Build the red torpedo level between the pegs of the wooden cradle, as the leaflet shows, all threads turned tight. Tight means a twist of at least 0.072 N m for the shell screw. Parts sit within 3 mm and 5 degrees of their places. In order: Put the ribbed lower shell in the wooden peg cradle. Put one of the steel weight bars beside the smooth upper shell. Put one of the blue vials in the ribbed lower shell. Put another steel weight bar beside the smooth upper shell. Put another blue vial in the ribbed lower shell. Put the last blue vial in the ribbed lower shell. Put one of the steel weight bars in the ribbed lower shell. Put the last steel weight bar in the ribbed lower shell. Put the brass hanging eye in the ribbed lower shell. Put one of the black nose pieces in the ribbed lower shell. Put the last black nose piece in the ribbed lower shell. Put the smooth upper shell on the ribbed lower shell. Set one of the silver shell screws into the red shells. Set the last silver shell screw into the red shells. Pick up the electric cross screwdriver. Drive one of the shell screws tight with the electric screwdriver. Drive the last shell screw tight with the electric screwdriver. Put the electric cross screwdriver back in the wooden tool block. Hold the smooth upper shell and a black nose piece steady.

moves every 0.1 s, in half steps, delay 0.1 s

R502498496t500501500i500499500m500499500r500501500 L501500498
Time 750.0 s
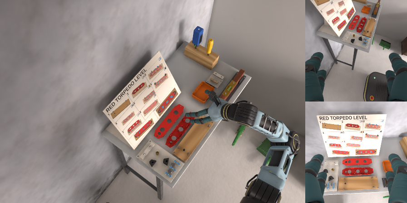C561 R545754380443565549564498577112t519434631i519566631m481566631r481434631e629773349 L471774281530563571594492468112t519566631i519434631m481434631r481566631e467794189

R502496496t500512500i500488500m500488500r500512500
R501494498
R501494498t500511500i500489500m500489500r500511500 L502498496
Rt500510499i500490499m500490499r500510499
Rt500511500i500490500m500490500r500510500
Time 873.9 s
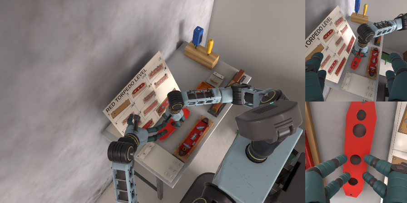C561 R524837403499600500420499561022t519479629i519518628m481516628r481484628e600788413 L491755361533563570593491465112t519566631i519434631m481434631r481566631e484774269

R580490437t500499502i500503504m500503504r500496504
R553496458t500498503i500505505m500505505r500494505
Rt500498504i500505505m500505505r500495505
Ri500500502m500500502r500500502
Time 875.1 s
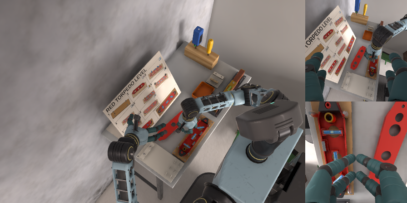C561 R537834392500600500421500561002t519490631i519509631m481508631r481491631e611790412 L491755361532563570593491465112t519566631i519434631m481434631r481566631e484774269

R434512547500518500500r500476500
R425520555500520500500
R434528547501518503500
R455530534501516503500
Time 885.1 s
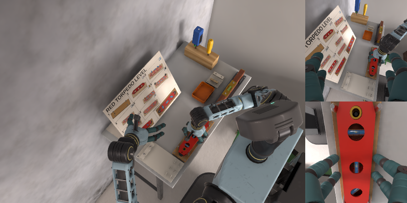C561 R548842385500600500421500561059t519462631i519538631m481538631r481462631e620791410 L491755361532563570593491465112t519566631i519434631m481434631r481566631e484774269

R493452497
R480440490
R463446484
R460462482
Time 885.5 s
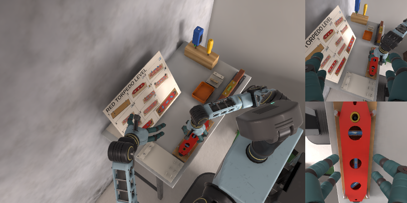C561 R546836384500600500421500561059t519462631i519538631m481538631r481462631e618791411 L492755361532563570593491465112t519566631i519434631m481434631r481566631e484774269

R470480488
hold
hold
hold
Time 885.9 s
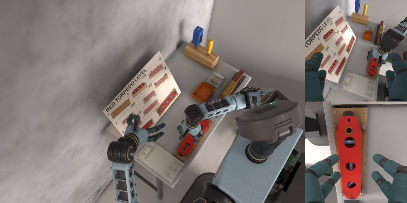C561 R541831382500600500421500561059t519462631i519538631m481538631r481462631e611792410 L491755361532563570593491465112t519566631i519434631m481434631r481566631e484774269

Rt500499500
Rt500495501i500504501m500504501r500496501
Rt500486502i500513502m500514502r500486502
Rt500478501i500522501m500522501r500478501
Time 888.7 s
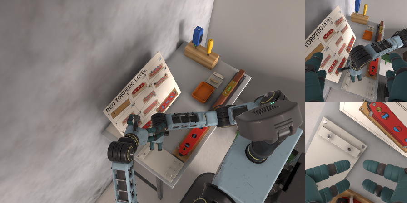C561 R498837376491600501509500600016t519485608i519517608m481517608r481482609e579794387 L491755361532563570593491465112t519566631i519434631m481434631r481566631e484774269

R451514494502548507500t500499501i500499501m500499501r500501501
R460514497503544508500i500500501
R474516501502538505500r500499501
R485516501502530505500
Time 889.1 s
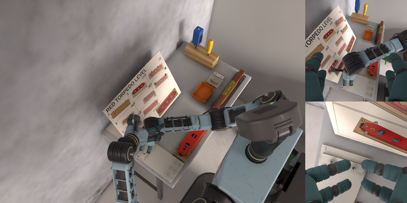C561 R489839374489599504536500593015t519485609i519516609m481516609r481484609e572790382 L491755361532563570593491465112t519566631i519434631m481434631r481566631e484774269

R494510500501520503500
hold
hold
hold
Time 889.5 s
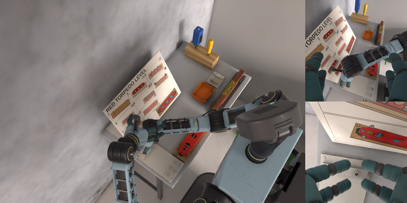C561 R487841374488599506546500589015t519484609i519516609m481516609r481484609e570790379 L491755361532563570593491465112t519566631i519434631m481434631r481566631e484774269

hold
R501514503
R503528503501500503500
R503534503
R504528501
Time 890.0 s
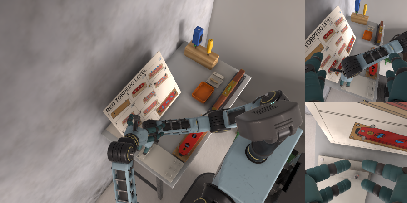C561 R487844375488599507546500589015t519484609i519516609m481516609r481484609e570790379 L491755361532563570593491465112t519566631i519434631m481434631r481566631e484774269

R502516501
R503508499
hold
hold
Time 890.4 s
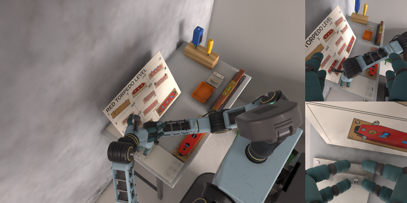C561 R487847375487599507546500589015t519484609i519516609m481516609r481484609e571790379 L491755361532563570593491465112t519566631i519434631m481434631r481566631e484774269

hold
Rt500505500i500495500m500495500r500505500
hold
Rt500505500i500495500m500495500r500505500
Rt500505500i500495500m500495500r500505500
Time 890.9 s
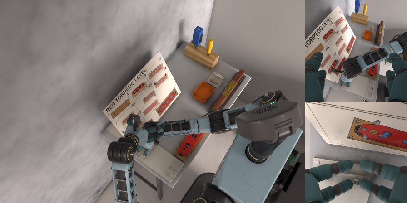C561 R487847375487599507546500589007t519489609i519512609m481512609r481488609e571790379 L491755361532563570593491465112t519566631i519434631m481434631r481566631e484774269

Rt500505500i500495500m500495500r500505500
Rt500505500i500495500m500495500r500505500
Rt500502500m500499500r500501500
R503498499t500500498i500498498m500498498r500501498
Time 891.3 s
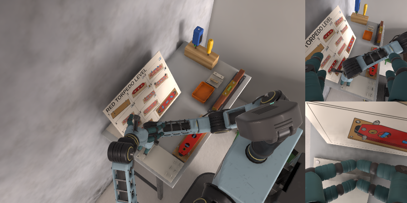C561 R487847375487599507546500589000t519494609i519508610m481508609r481492609e571790379 L491755361532563570593491465112t519566631i519434631m481434631r481566631e484774269

R502492501t500500498i500499498r500501498
R504480500
R511464498497498501500t500502500i500498499m500497499r500503499
R526454495495496502500t500502500
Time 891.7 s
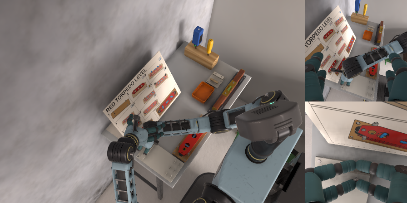C561 R487845375487599507546500589000t519493608i519507608m481507609r481492608e571790379 L491755361532563570593491465112t519566631i519434631m481434631r481566631e484774269

R556452488490494505500
R590454484487494506500e583546519
R618466477484494507500e609552519
R633476472485494505500e621548515
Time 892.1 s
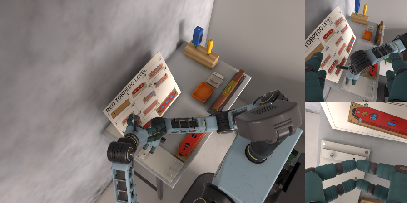C561 R497837373484599501543506590000t519494609i519507609m481507609r481492609e579795381 L491755361533563570593491465112t519566631i519434631m481434631r481566631e484774269

R636490469485494505500
R632502470485492505500
R610512476485492505500
R583520481486494503500
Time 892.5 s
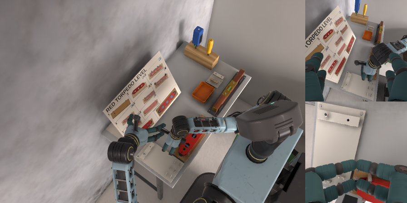C561 R518836368480598492539516591000t519494609i519507609m481507609r481492609e600802382 L491755361533563570593491465112t519566631i519434631m481434631r481566631e484774269

R549516489491496501500
R524510494
hold
hold
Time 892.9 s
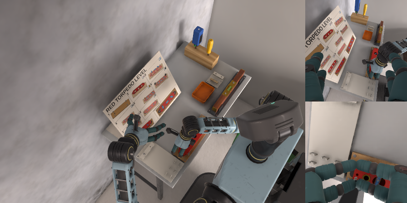C561 R526838366479597487537521591000t519494609i519507609m481507609r481492609e612804382 L491755361532563570593491465112t519566631i519434631m481434631r481566631e484774269

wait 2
R503502499
R502508501
R502512501
R502512501
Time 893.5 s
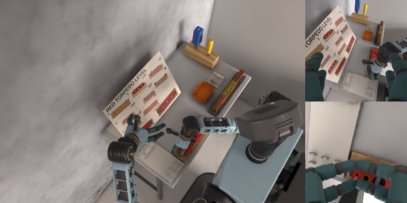C561 R526839366479597487537521591000t519494609i519507609m481507609r481492609e612804382 L491755361532563570593491465112t519566631i519434631m481434631r481566631e484774269

R503512499t500501499
R503510499
R503510499502500501500
R501506498504500500500
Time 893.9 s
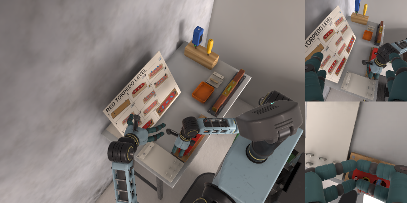C561 R526841366479597487537521591000t519494609i519507609m481507609r481492609e612804382 L491755361532563570593491465112t519566631i519434631m481434631r481566631e484774269

R501504498507500498500
R501502498510500495500
R503502499517500494500
R501500498523500490500i500499499
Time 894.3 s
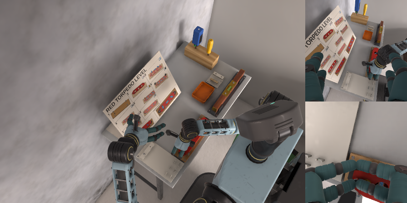C561 R526842366480597490537517591000t519494609i519507609m481506609r481493609e612804382 L491755361532563570593491465112t519566631i519434631m481434631r481566631e484774269

R501500498525500490500
R499502497521500491500
R501504498513500494500
hold
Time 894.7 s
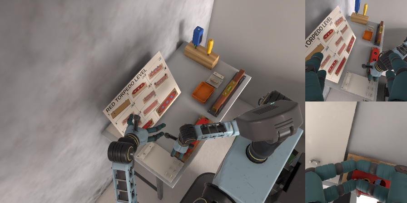C561 R526842366485599503538503593000t519494609i519507609m481506609r481493608e607804381 L491755361532563570593491465112t519566631i519434631m481434631r481566631e484774270

R503502499
hold
hold
Re495494524
Re486486557
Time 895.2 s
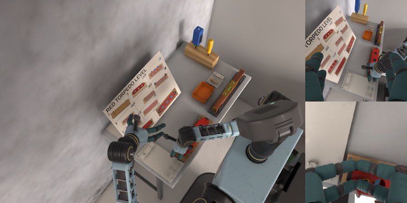C561 R526842366487599505538500593000t519494609i519507609m481506609r481494607e606804381 L491755361532563570593491465112t519566631i519434631m481434631r481566631e484774269

Re477474586
R503500499m500498498e469466595
Re465458596
Rm500499499r500500501e464456587
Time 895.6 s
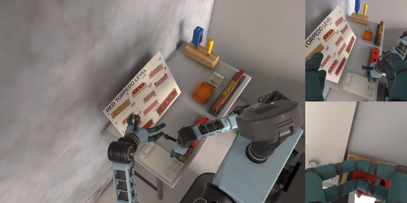C561 R526842366486599506538500593000t519494609i519507609m481507609r481494607e603800392 L491755361532563570593491465112t519566631i519434631m481434631r481566631e484774269

Rt500498500i500501499m500501499r500497501
R504498501t500493501i500506500m500506500r500492502
R503496499t500491500i500508500m500508500r500490502
R500490500t500492500r500490502
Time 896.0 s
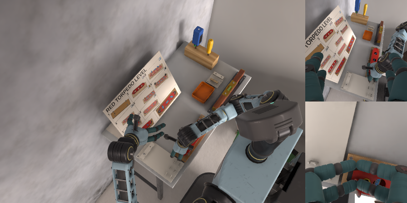C561 R526842366487599506538500593001t519492609i519509608m481509609r481493607e598795403 L491755361532563570593491465112t519566631i519434631m481434631r481566631e484774269

R489480500500502500500i500505500m500505500r500494501e484494502
R474470501500504500500r500498500e468492498
R444470500e444488489
R415476499500506500500
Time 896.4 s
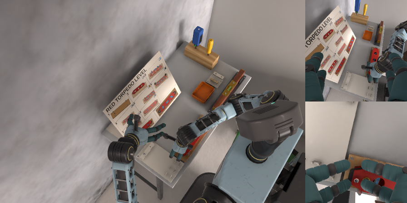C561 R525840366487599506539500592015t519484609i519516609m481516609r481484609e596794403 L491755361532563570593491465112t519566631i519434631m481434631r481566631e484774269

R391484498
R381490497499506502500
R379496498501506503500
R379500498501506503500
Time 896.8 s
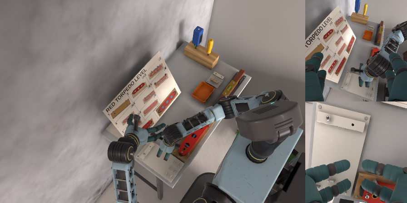C561 R508837365488599506541500591016t519484609i519516609m481516609r481484609e583791398 L491755361532563570593491465112t519566631i519434631m481434631r481566631e484774269

R380506498501506503500
R389512498e410440450
R413520498501504503500e427444456
R440522500501504503500
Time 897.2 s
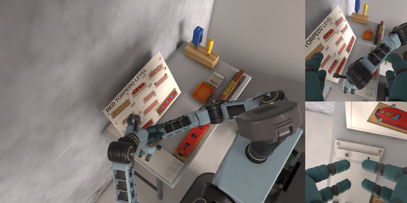C561 R488838365488599506544499590016t519484609i519516609m481516609r481484609e567784388 L491755361532563570593491465112t519566631i519434631m481434631r481566631e484774269

R469516503
R489508502
hold
hold
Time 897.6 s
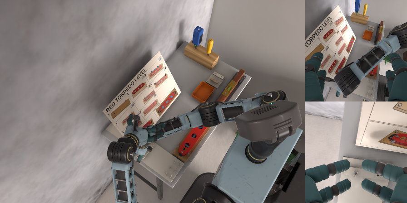C561 R480841365488599507546499589016t519484609i519516609m481516609r481484609e560778383 L491755361532563570593491465112t519566631i519434631m481434631r481566631e484774269

R503498499499500502500
hold
hold
R504502501
R502516501
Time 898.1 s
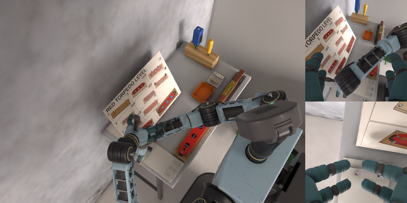C561 R480841365487599507546500589016t519484609i519516609m481516609r481484609e560778383 L491755361532563570593491465112t519566631i519434631m481434631r481566631e484774269

R502528501498500499500
R502532501
R502528501
R502518501
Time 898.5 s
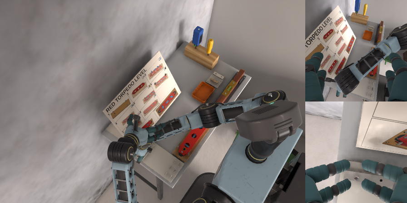C561 R480845365488599506546500589016t519484609i519516609m481516609r481484609e560779382 L491755361532563570593491465112t519566631i519434631m481434631r481566631e484774269

hold
hold
hold
Rt500505500i500495500m500495500r500505500
hold
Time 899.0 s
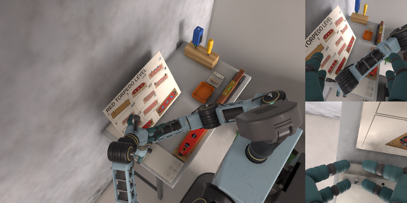C561 R480847365488599506546500589016t519484609i519516609m481516609r481484609e559779381 L491755361532563570593491465112t519566631i519434631m481434631r481566631e484774269

Rt500505500r500505500
Rt500505500i500495500m500495500r500505500
Rt500505500i500495500m500495500r500505500
Rt500505500m500495500r500505500
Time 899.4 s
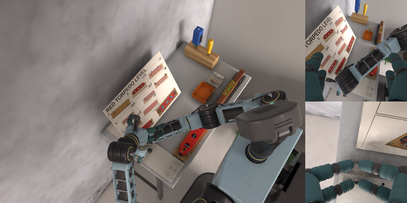C561 R479847365488599506546500589004t519490609i519510609m481510609r481490609e559779381 L491755361532563570593491465112t519566631i519434631m481434631r481566631e484774269

Rt500505500i500495500m500498500r500503500
Rt500500499i500499500r500501500
Rt500501499i500498498m500497498r500503498
R504498501t500500498i500499498m500498498r500501498
R504490500t500502499i500498498m500497498r500503498
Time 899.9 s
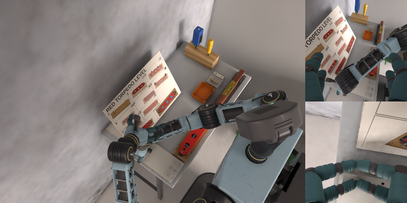C561 R479847365488599506546500589000t519493609i519507609m481508609r481493609e559778381 L491755361532563570593491465112t519566631i519434631m481434631r481566631e484774269

R506480500i500498499m500497499
R513468505499496502500t500501500r500503499
R527462513497488503500
R559460530494480504500
